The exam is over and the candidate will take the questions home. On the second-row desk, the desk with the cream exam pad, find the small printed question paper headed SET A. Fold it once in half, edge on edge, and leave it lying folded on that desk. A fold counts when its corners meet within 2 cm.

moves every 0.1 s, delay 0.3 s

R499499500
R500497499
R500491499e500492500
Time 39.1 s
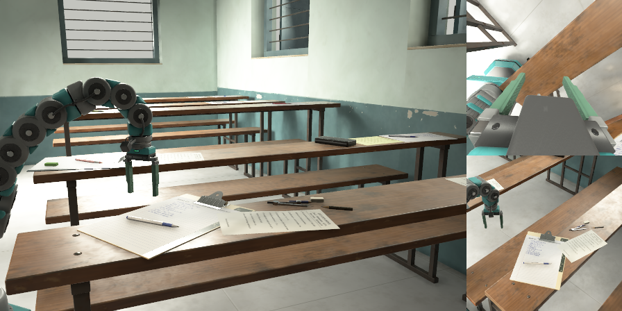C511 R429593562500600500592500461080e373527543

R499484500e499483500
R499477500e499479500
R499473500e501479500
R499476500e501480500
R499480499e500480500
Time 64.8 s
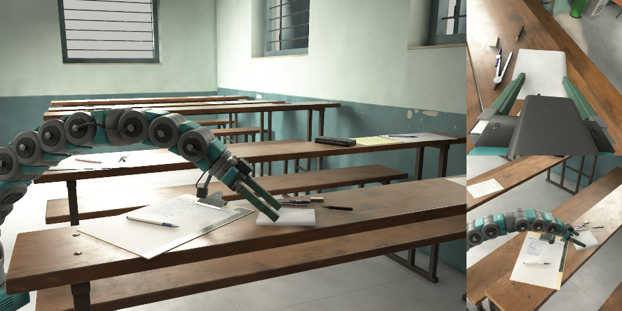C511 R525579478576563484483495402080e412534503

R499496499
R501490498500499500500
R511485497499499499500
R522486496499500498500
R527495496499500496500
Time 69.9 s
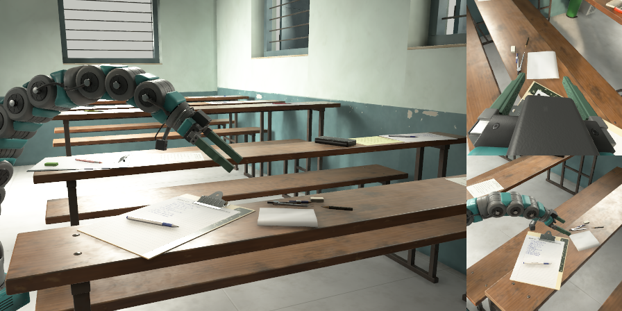C511 R501552483575564484478501402080e389512510

done
